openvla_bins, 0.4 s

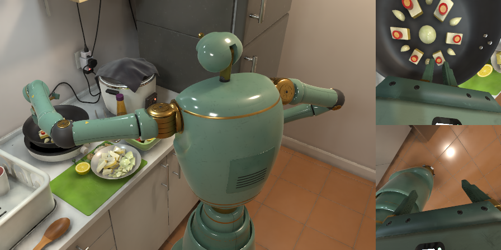R 374 148 1703, -1 79 61, 91 -24 33, 110. L -564 34 1410, 2 76 65, 83 35 -43, 21. Base. Camera 1869, 1 -79 -61

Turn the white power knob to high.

128 128 128 128 128 128 255 133 115 99 133 146 164 31 128 128 128
